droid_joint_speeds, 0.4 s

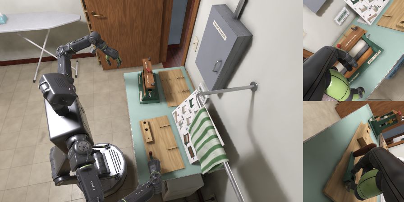R joints 54 88 -76 98 -41 49 71, 400 -380 34, 35 10 -93, 8 99 14, 6, tips 15 31 124, 15 62 126, 7 44 66, -10 40 59, -22 40 54. L joints 127 81 -93 110 109 -81 0, 398 330 320, 0 -1 -100, -83 56 0, 44, tips 15 -17 124, 24 -77 126, 6 -77 125, -10 -40 66, -21 -39 60. Torso joints 447. Base. Camera 216 -642 1212, 27 52 -81, 91 -42 3

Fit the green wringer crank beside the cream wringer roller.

[0.14, 0.02, 0.20, 0.25, -0.10, 0.09, -0.11, 1.00, 0.000, -0.005, 0.003, -0.003, 0.005, 0.003, 0.000, 0.003, -0.007, 0.000, 0.000, -0.002, -0.001, 0.001, -0.003, 0.00, 0.00, 0.00, 0.00, 0.00, 0.00, 0.00, 0.54, 0.000, 0.000, 0.000, 0.000, 0.000, 0.000, 0.000, 0.000, 0.000, 0.000, 0.000, 0.000, 0.000, 0.000, 0.000, 0.000, 0.000, 0.000, 0.000]
